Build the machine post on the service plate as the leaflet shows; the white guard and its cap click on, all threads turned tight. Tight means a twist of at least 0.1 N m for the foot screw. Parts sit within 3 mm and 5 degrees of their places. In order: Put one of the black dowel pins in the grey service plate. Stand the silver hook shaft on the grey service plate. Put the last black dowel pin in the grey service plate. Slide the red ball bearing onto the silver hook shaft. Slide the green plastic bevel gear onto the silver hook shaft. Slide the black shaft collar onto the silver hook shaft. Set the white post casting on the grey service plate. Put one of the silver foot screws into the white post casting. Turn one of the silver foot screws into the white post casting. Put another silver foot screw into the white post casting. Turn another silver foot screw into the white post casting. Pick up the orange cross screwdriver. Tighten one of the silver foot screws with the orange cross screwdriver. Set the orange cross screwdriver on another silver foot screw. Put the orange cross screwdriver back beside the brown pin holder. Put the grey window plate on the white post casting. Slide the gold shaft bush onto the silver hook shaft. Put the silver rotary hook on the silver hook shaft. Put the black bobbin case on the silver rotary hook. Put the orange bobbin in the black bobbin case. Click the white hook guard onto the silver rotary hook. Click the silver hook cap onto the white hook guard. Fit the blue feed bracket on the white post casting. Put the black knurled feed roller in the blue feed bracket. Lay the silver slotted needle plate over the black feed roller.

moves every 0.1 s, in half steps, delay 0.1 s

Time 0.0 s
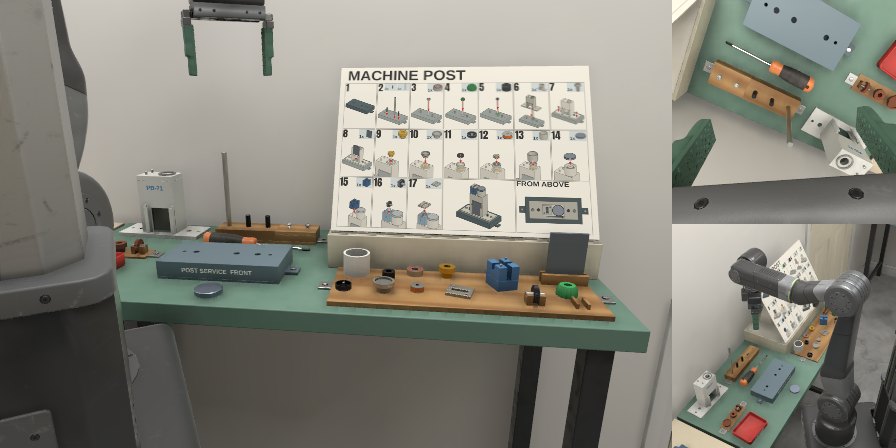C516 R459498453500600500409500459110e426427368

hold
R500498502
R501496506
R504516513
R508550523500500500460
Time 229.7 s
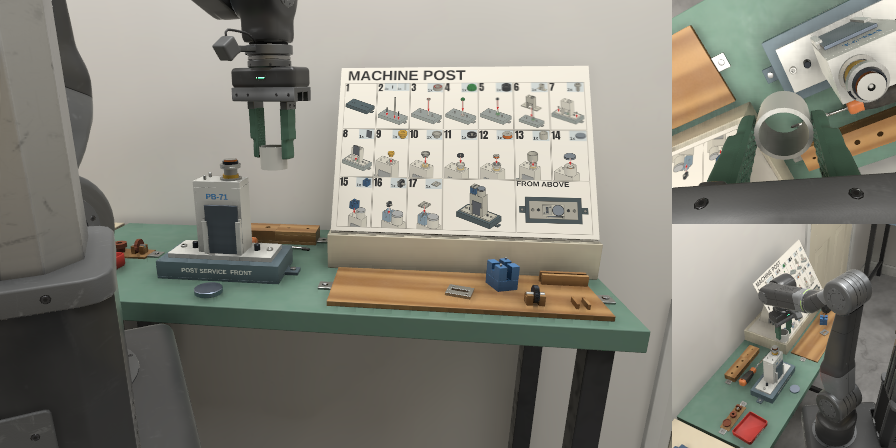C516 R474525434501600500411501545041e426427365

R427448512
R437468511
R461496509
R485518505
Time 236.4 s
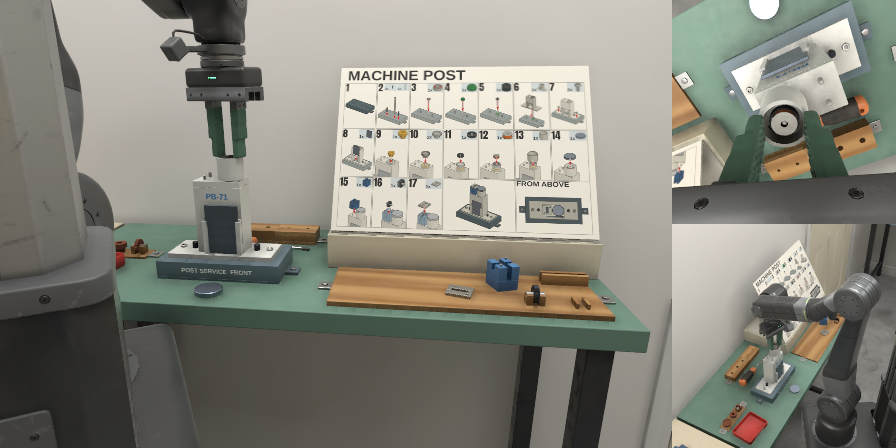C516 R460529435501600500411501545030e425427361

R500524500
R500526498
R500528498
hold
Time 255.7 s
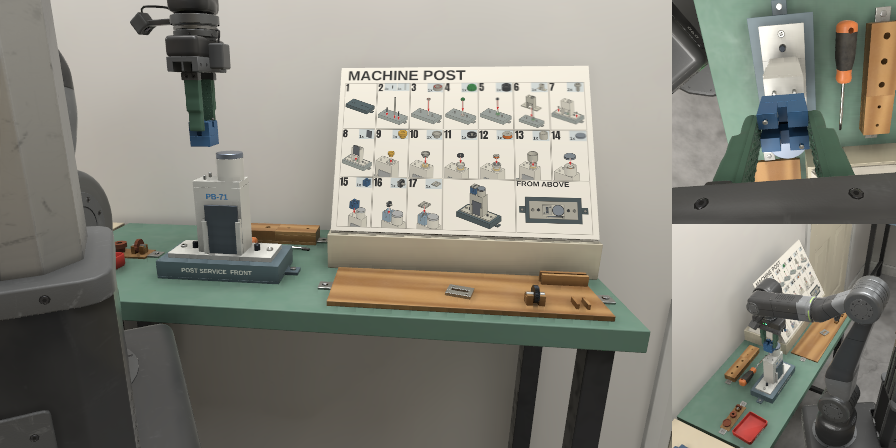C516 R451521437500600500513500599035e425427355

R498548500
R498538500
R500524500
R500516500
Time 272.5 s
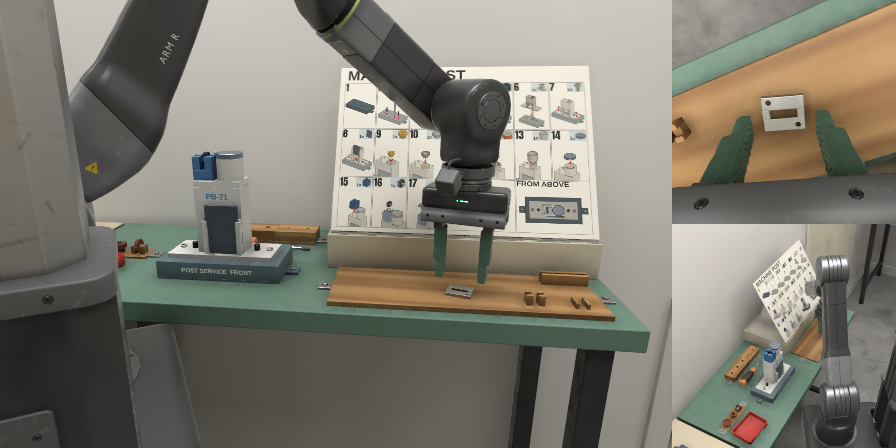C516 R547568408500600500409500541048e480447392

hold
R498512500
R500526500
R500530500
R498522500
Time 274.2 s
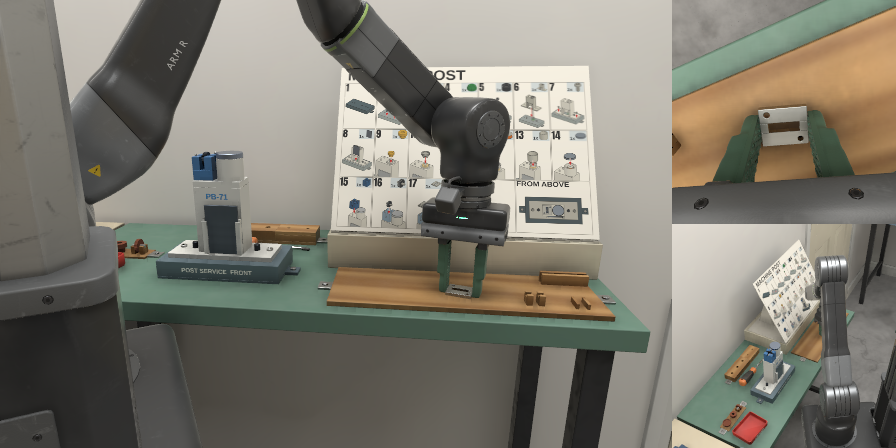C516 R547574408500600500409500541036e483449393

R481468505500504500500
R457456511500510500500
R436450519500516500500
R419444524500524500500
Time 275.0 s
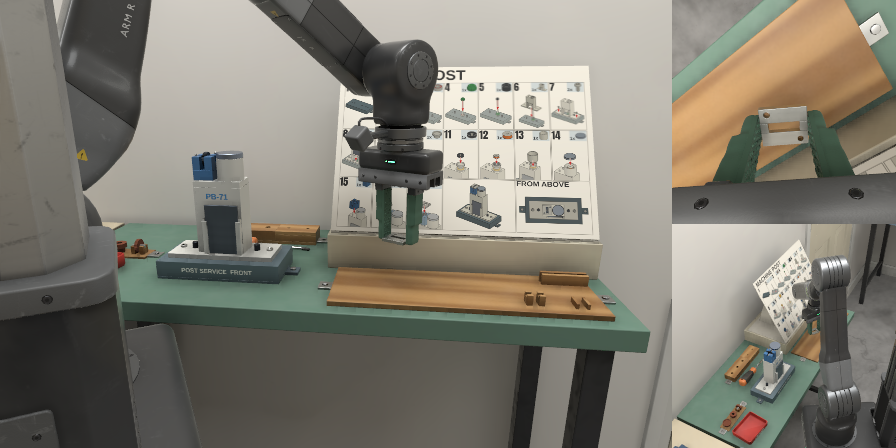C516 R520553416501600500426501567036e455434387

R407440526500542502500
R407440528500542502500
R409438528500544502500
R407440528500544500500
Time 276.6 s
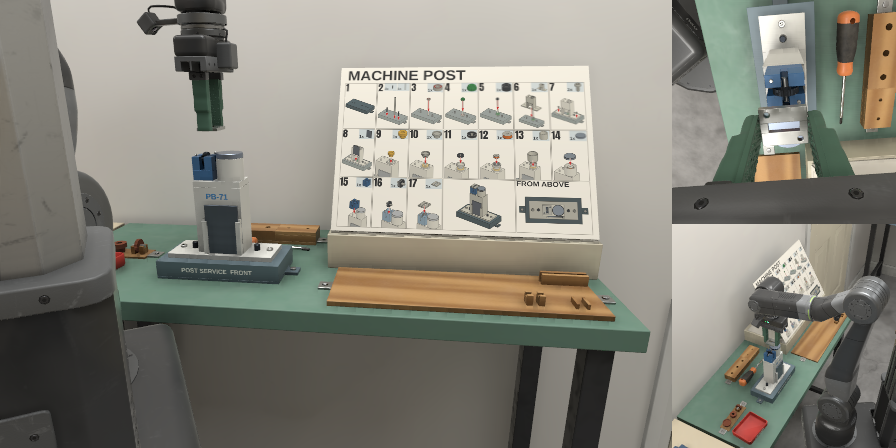C516 R454520436500600500512500599036e424427356

R500508500
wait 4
R500500500
hold
hold
hold
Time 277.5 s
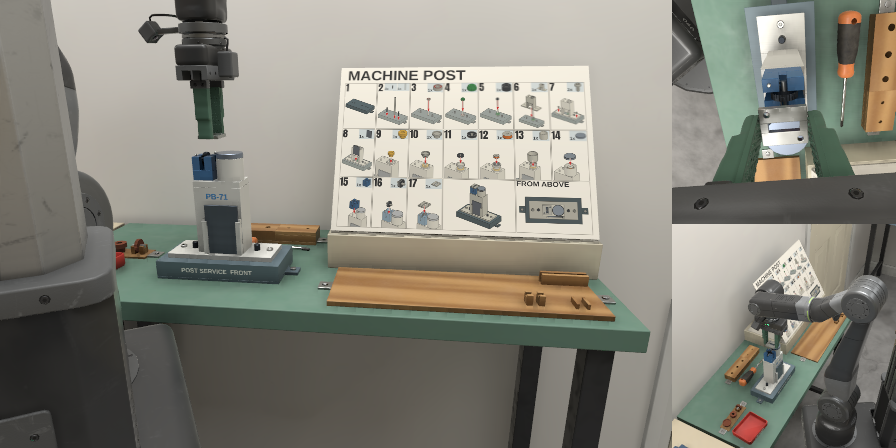C516 R454521436500600500512500599036e424427356

R498500500
R494504501
R492506501
R490506502
R490506502500502500500
R490506502
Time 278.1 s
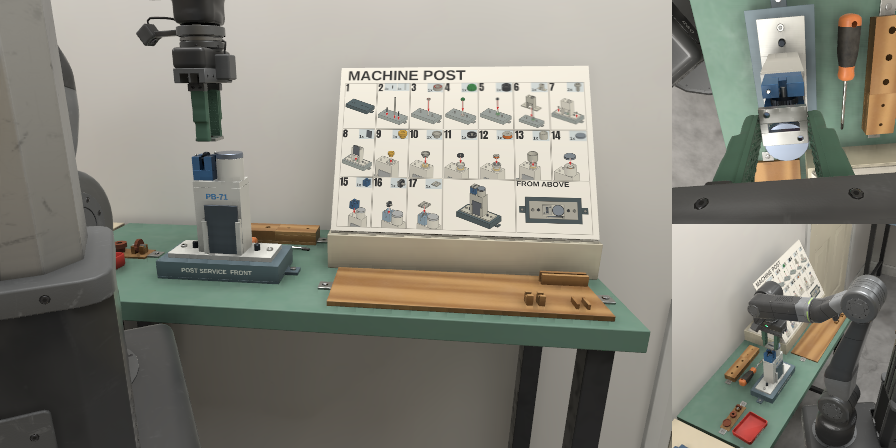C516 R452523437500600500512500599036e425427356

R492508501
R494510499
R496510499500500498500
R498510500
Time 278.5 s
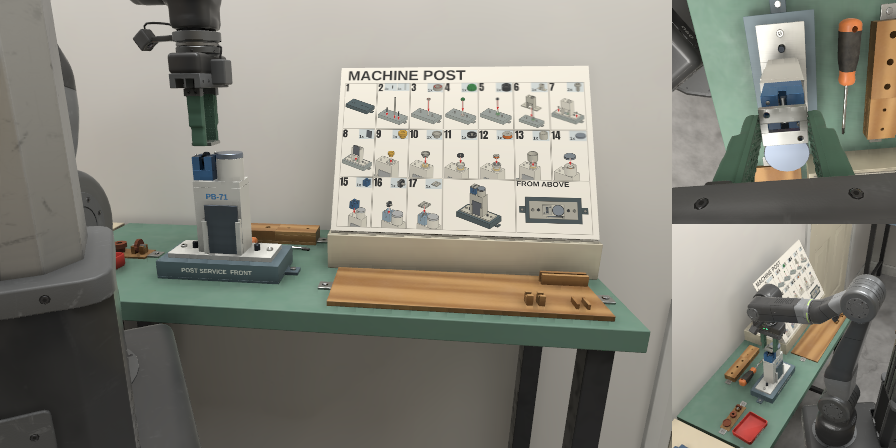C516 R451525437500600500513500599036e425427357

R498510500
R498510500
R500510500
R500512500
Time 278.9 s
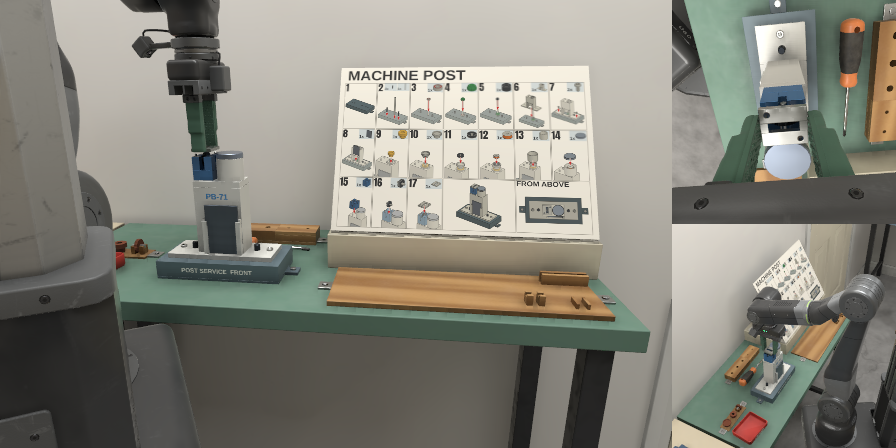C516 R451527437501600500513500599036e425427358

R500510500
hold
hold
R500500500
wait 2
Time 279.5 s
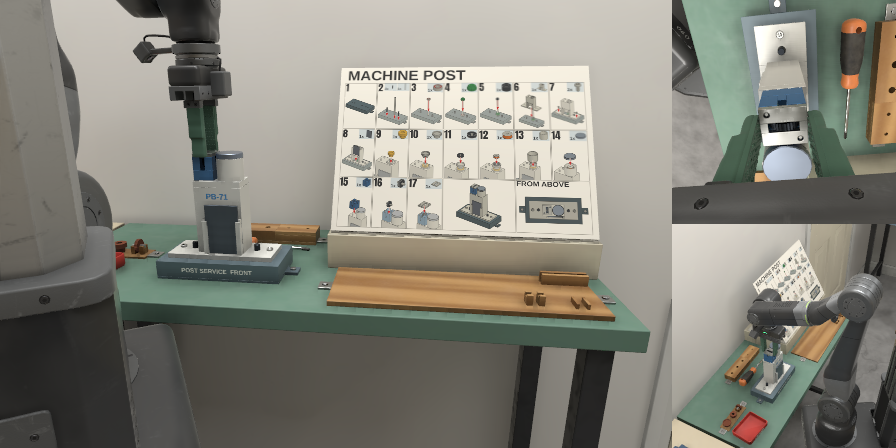C516 R451528437501600500513500599036e425427359

hold
R498500500500500500510
R498500500500500500508
hold
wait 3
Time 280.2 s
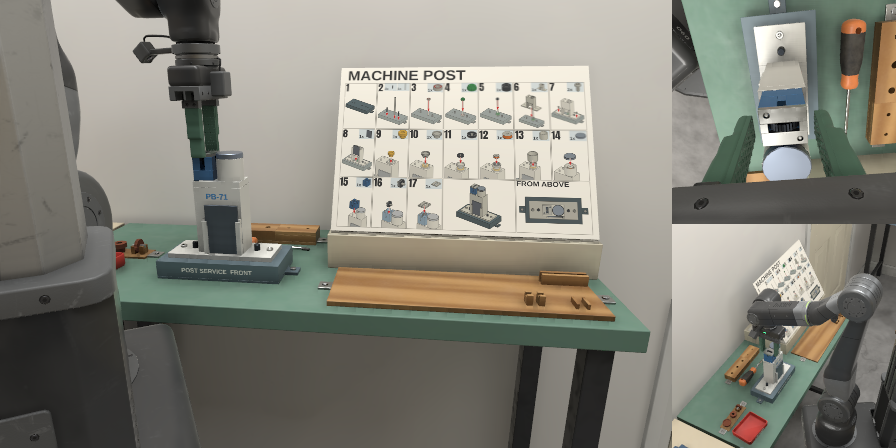C516 R451528437501600500513500599044e425427359

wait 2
R500484498
R500466498
R500444500
R500428500500502500540
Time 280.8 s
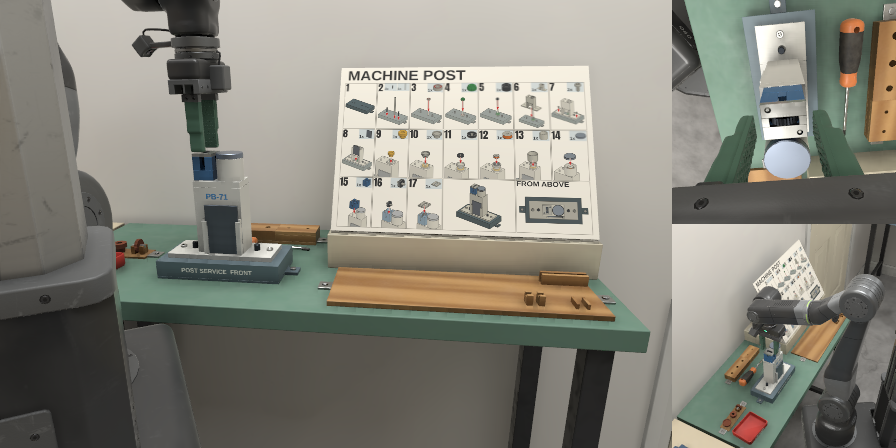C516 R451524437501600500513500599044e425427356

R500424500500502500540
R498430500500500500540
R498446500500498500540
R500462500498500500532
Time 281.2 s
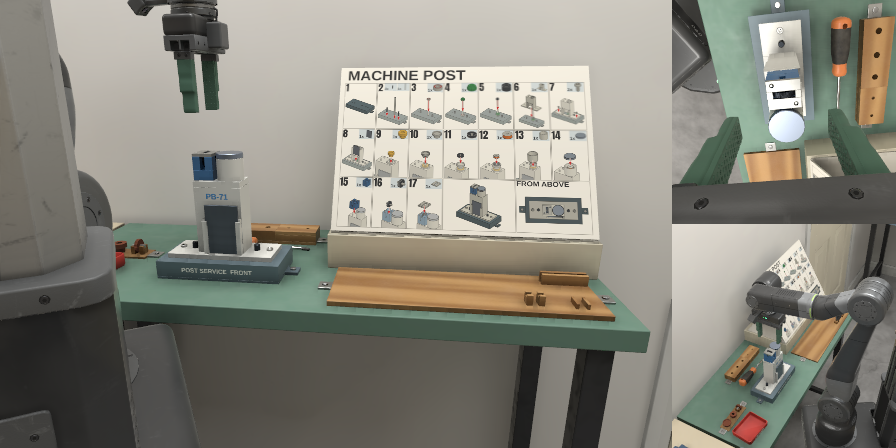C516 R451508437501600500514500599088e424428351

R500482498
R498494500500500500500
hold
R500500500
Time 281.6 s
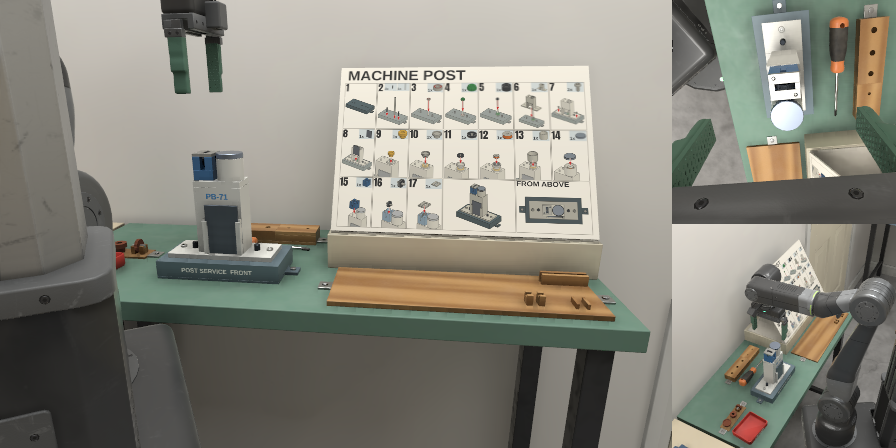C516 R451505437501600500513500599110e424428350

hold
hold
hold
hold
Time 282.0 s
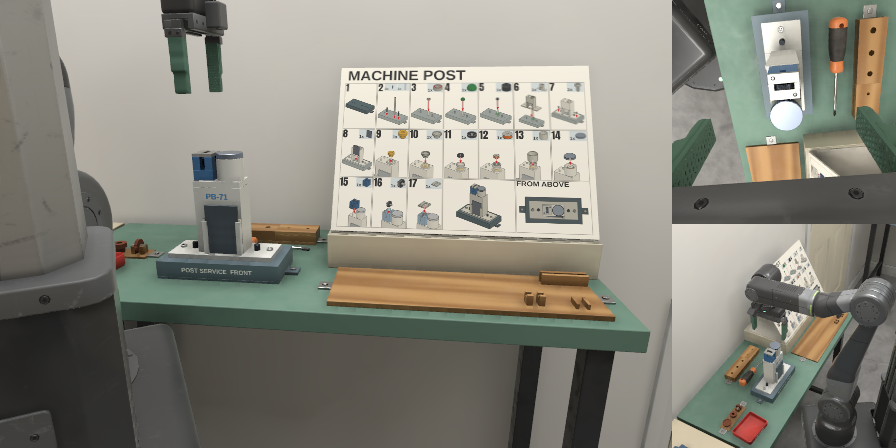C516 R451505437501600500513500599110e424428350

hold
hold
hold
hold
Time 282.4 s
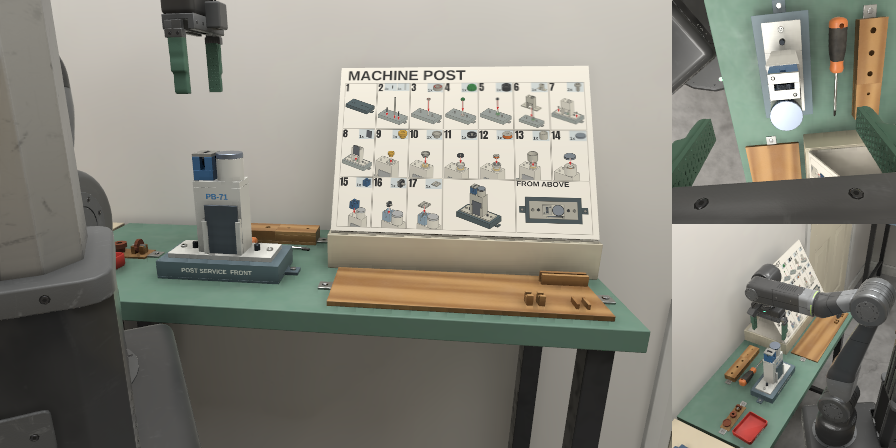C516 R451505437501600500513500599110e424428350

done
